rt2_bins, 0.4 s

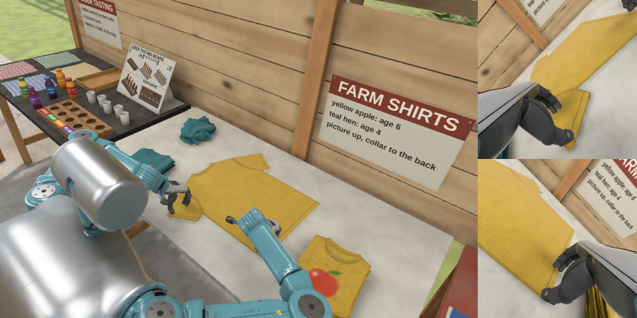R 577 -167 36, 0 0 -100, 100 0 0, 47, tips 15 15 125, 21 76 126, 4 77 125. L 489 169 37, 0 0 -100, -100 0 0, 47, tips 15 -14 125, 21 -76 125, 4 -76 126. Base. Camera -28 -536 906, 61 51 -60, 66 -75 4

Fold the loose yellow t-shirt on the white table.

0 129 129 124 128 128 126 166 128 133 128 128 126 128 128 126 128 129 126 124 128 128 127 164 128 120 127 128 132 127 128 130 127 128 128 128
